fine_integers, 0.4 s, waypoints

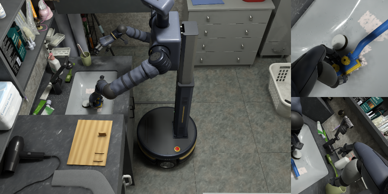R 483 -162 1018, 49 9 -87, 65 63 43, 72, tips 15 3 124, 24 90 125, 6 90 125, -10 40 66, -21 39 60. L 522 66 722, -22 2 -98, -97 -4 22, 42, tips 16 -18 124, 21 -75 125, 4 -75 125, -12 -75 122, -28 -72 110. Base. Camera 88 1351 2323, 4 -64 -77, -100 -2 -3
48286,-16169,101756,11272,24360,4165,7235,1491,305,12440,2361,9035,12534,607,9045,12530,-973,3996,6614,-2096,3890,5964,52156,6597,72234,21503,-20794,-2633,4186,1580,-1833,12416,2101,-7518,12519,353,-7520,12468,-1250,-7456,12190,-2802,-7237,10964,0,0,0

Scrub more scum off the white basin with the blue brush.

48272,-16042,101804,11265,24356,4146,7187,1497,314,12442,2356,9069,12521,604,9062,12532,-976,4002,6610,-2072,3883,5970,52098,7528,71867,21542,-20762,-2719,2691,1527,-5325,11315,2009,-5524,12110,427,-6550,12185,-1191,-6829,12078,-2796,-7222,10963,3,0,-1
